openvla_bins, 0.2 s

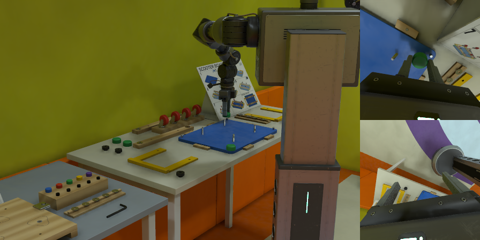R 753 -258 2294, 0 96 28, -2 28 -96, 110. L 231 -39 2539, 0 96 27, 39 -25 89, 39. Base. Camera 727, 0 -96 -28

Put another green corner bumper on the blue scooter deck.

128 128 128 128 128 128 255 131 133 131 129 129 128 66 128 128 128
